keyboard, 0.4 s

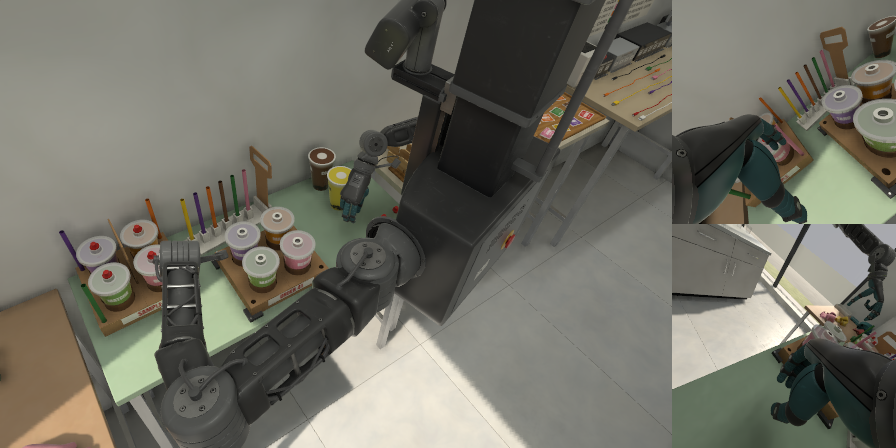R 116 1035 982, 0 100 -1, -49 -1 -87, 30, tips 15 25 124, 23 69 125, 6 70 125, -10 40 66. L -296 929 657, 0 100 0, 48 0 -88, 89, tips 14 5 124, 24 -98 126, 6 -99 125, -10 -40 66. Base. Camera 1151, 4 74 67, 100 -6 0

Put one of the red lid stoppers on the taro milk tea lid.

R> d63 f33 w57 e1
